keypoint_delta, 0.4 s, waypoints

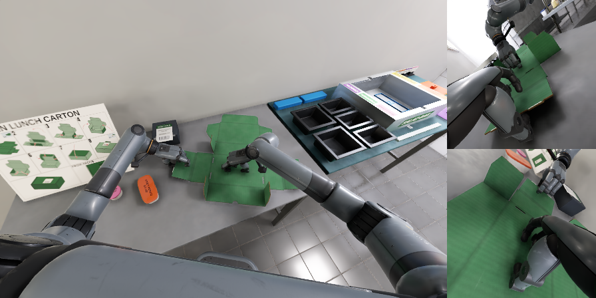R 55 645 379, 3 100 0, -98 3 19, 26, tips 17 16 107, 27 74 107, 6 44 75, -13 40 66. L -192 632 398, 32 95 -1, -95 32 2, 27, tips 17 -16 108, 27 -76 109, 6 -44 75, -13 -41 67. Base. Head 8 52. Camera 1446, 0 79 62, 100 0 0

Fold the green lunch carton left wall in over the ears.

R502511499507500500498501501t500500501i500507505m500500500r500499500 L500503504504498499496501499t500500500i500500500m500500500r500501500 B500500500
